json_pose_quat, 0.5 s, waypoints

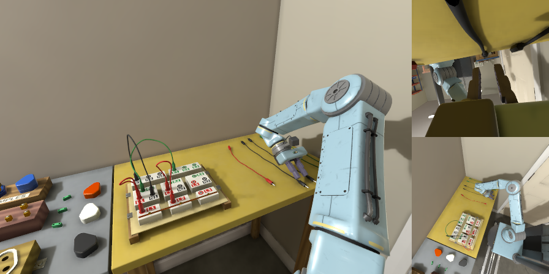R 371 -282 37, -83 0 -56, 0 -100 0, 23. Camera 0 198 426, 84 -35 -41, -39 -92 -4
{"arm": {"position": [0.371, -0.282, 0.037], "rotation": [0.002, -0.883, 0.000, 0.469], "gripper": 0.023}}

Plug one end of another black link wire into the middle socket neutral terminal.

{"arm": {"position": [0.365, -0.287, 0.012], "rotation": [0.002, -0.882, -0.001, 0.471], "gripper": 0.021}}
